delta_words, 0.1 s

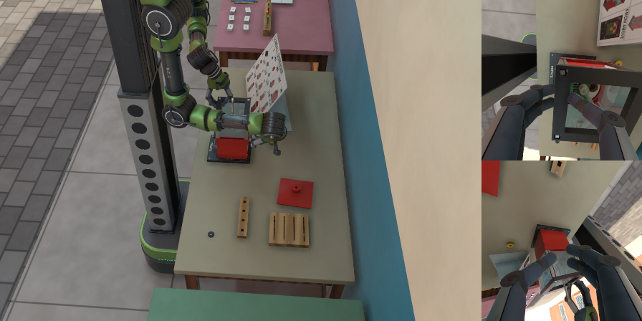R 65 1277 1264, -47 80 37, -85 -30 -43, 14, tips 0 -17 146, 12 15 147, -12 15 147. L -89 1282 1499, -1 100 -1, 100 1 -9, 15, tips 0 16 144, 12 -16 146, -12 -16 146. Base. Camera 1538, 0 74 68, 100 0 0

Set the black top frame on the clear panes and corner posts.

R right 0t500500500i500500500m500500500 L down 1 tipaway 0 open 1t500501500i500499500m500499500 B500500500
